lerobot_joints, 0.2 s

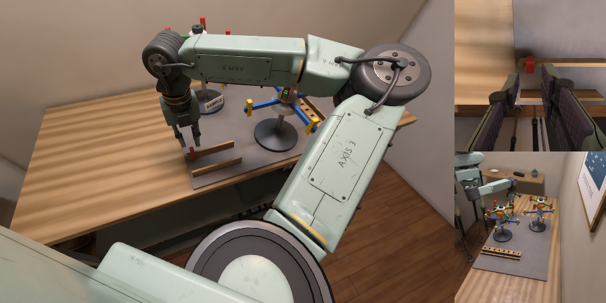R joints 25 109 -79 123 -69 89 60, 524 246 115, 0 -1 -100, 63 -77 1, 28. Torso joints 597. Base. Camera 225 24 537, 56 19 -81, 33 -95 0
{"j1.pos": 25.5, "j2.pos": 109.1, "j3.pos": -79.4, "j4.pos": 123.0, "j5.pos": -68.5, "j6.pos": 88.5, "j7.pos": 59.7, "grip.pos": 23, "t1.pos": 597.0, "forward.pos": 0.0, "left.pos": 0.0, "turn_left.pos": 0.0}

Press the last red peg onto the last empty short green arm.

{"j1.pos": 25.6, "j2.pos": 109.0, "j3.pos": -79.2, "j4.pos": 123.0, "j5.pos": -68.5, "j6.pos": 88.5, "j7.pos": 59.7, "grip.pos": 23, "t1.pos": 597.1, "forward.pos": 0.0, "left.pos": 0.0, "turn_left.pos": 0.0}
